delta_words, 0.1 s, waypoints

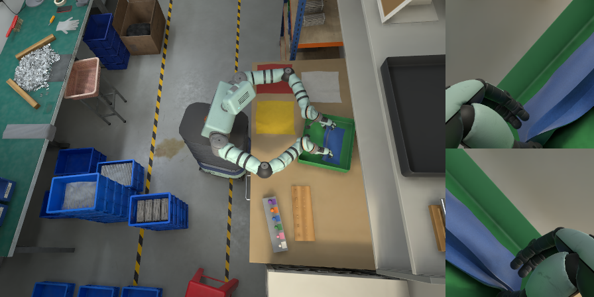R 426 1560 543, 33 94 -9, 90 -34 -26, 28, tips 12 19 105, 18 60 105, 3 60 105. L 470 1562 721, 33 94 -9, -90 34 27, 28, tips 12 -19 105, 18 -59 106, 4 -60 106. Base. Camera 1592, -12 92 37, 99 13 0

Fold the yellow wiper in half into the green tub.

R left 5 up 11 away 1 tipright 1 open 8t500495500i500505500m500505500 L left 2 up 13 open 9t500506500i500494500m500495500 B500500500
